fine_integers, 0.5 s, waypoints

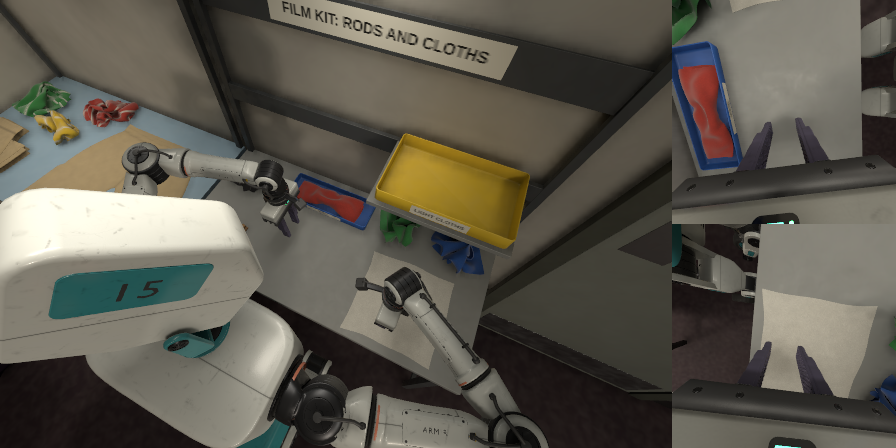R 313 -294 104, 0 0 -100, 100 -1 0, 46. L 440 81 122, 3 -7 -100, -100 1 -3, 43. Base. Camera 77 -259 973, 44 22 -87, 43 -90 -1
31257,-29392,10366,-22281,-22087,14,4626,44025,8073,12170,21901,-22112,1030,4319,0,0,0

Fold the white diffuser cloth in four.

29403,-38241,8683,-22311,-22094,48,4627,33871,-7871,9697,21385,-21518,1410,4619,-8,-3,-4
